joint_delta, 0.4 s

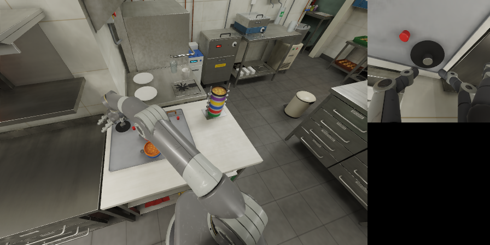R joints -44 68 3 46 -19 51 -90, 666 604 937, 28 26 -92, -57 82 5, 48, tips 0 -37 176, 30 124 157, 0 34 178, -30 125 157. Torso joints 825. Base. Camera 17 156 1689, 64 -1 -77, -1 -100 0

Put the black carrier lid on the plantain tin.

R501519501495502483507490t500505500i500501500m500495500r500500500 B500500500
